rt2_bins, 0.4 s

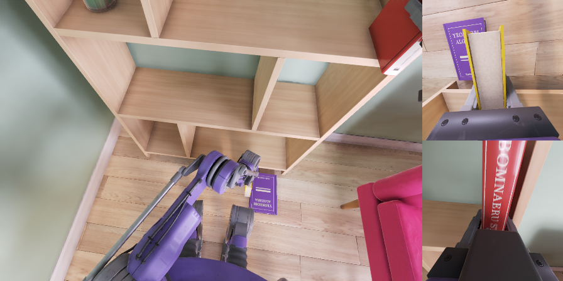R 517 -341 1031, 99 0 -14, 0 -100 0, 43. L 402 -154 164, -6 -13 -99, -1 99 -13, 32. Head 8 64. Camera 70 8 1269, 43 6 -90, 14 -99 0

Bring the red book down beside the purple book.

0 125 128 130 128 112 128 118 128 128 128 128 128 128 255 128 128
